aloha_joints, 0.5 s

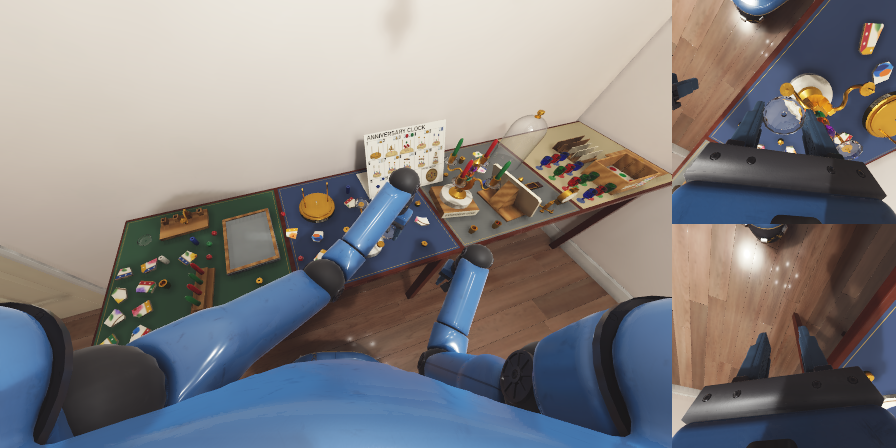R joints 31 2 102 0 -104 10, 394 -406 824, 0 0 -100, 66 75 0, 41. L joints -42 45 65 0 -111 3, 522 -180 993, 0 1 -100, 63 78 0, 54. Torso joints 706. Base. Head -1 54. Camera 103 -2 1621, 58 -1 -81, -1 -100 0
[-0.730, 0.788, 1.142, -0.002, -1.936, 0.051, 0.57, 0.545, 0.033, 1.776, 0.000, -1.808, 0.175, 0.44, 0.706, 0.000, 0.000, 0.000, -0.010, 0.950]

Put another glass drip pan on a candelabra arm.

[-0.727, 0.749, 1.182, 0.000, -1.936, 0.049, 0.52, 0.543, 0.032, 1.779, -0.001, -1.809, 0.176, 0.44, 0.706, 0.000, 0.000, 0.000, -0.009, 0.950]
